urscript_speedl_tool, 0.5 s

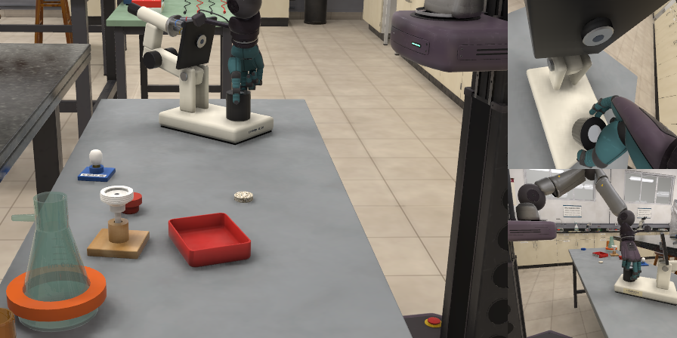R -31 445 1782, -3 95 -31, 6 31 95, 68, tips 15 5 124, 24 88 125, 6 88 125, -10 40 66, -22 39 59. Camera 529, 0 33 95, 100 -1 0

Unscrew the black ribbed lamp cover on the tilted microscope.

speedl(in_tool([-0.001, 0.000, -0.001, 0.00, -0.01, 0.00]), a=5)
rq_move(103)
set_thumb([0.000, 0.012, 0.000])
set_index([0.000, -0.014, 0.000])
set_middle([0.000, -0.010, 0.000])
set_ring([0.000, 0.000, 0.000])
set_little([0.000, 0.000, 0.000])
